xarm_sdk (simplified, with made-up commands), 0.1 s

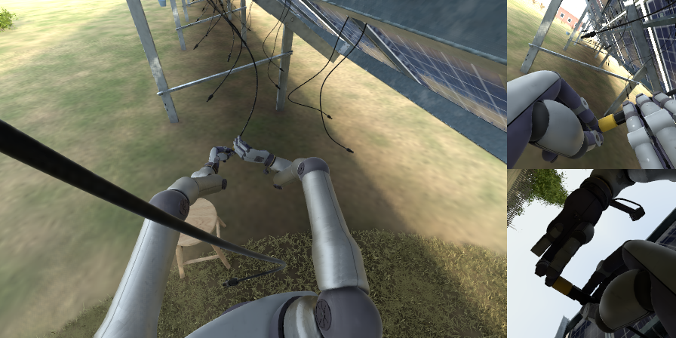R 737 -241 850, 94 25 24, -33 87 37, 10, tips 14 42 136, 24 68 139, 6 69 139, -13 64 134. L 743 -205 794, 24 -91 -33, -97 -22 -10, 0, tips 16 -46 136, 23 -57 138, 5 -54 137, -11 -28 78. Camera 44 -30 1444, 63 -26 -73, -38 -93 0
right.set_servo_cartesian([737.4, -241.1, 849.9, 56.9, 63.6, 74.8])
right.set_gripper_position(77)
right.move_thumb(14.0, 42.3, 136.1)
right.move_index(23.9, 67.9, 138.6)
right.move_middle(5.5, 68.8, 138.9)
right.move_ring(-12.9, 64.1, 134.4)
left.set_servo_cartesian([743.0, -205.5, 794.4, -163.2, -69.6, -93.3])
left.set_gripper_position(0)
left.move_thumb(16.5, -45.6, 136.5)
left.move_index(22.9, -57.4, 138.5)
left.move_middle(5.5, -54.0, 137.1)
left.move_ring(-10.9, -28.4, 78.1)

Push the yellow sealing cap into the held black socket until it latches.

right.set_servo_cartesian([736.2, -233.6, 833.4, 60.3, 64.8, 78.4])
right.set_gripper_position(0)
right.move_thumb(22.4, 83.9, 113.3)
right.move_index(22.0, 40.3, 126.6)
right.move_middle(5.5, 52.8, 131.3)
right.move_ring(-12.8, 61.0, 134.0)
left.set_servo_cartesian([745.4, -209.2, 813.6, -148.3, -74.9, -108.5])
left.move_thumb(15.7, -48.7, 135.5)
left.move_index(23.0, -54.1, 137.4)
left.move_middle(5.5, -53.9, 136.5)
left.move_ring(-10.9, -28.4, 78.3)
